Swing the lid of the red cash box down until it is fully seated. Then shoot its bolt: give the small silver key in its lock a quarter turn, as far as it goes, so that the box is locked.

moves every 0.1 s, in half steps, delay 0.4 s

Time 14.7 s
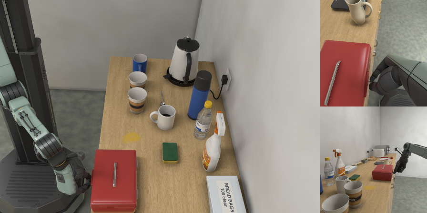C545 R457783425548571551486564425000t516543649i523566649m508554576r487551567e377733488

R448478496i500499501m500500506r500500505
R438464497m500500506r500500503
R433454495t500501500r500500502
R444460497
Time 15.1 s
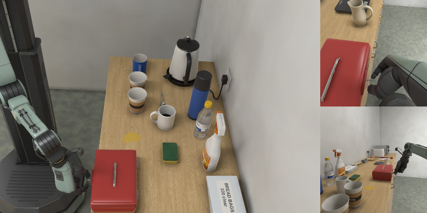C545 R454783426547574548487560421013t518534648i521580649m508552582r487549574e375735491

R462472497r500500501
R482486499
hold
hold
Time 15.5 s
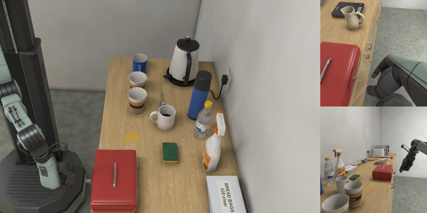C545 R441776425548574547488559420014t519532649i521580650m508552589r487548579e369738494

Rm500500501
hold
hold
hold
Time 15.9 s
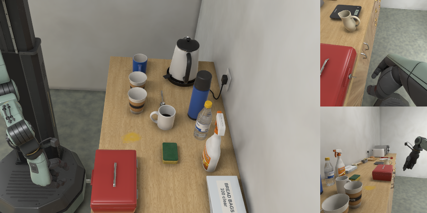C545 R436772425548574548488559420014t519533649i521579650m508552589r487548580e367738495

hold
hold
hold
hold
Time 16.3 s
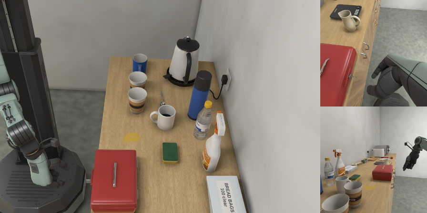C545 R436772425548574548488559420014t519533649i521579650m508552590r487548580e367738495

hold
hold
hold
hold
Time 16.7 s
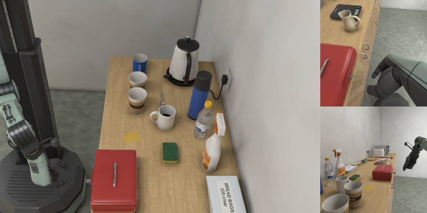C545 R436772425548574548488559420014t519533649i521579650m508552590r487548580e367738495

done
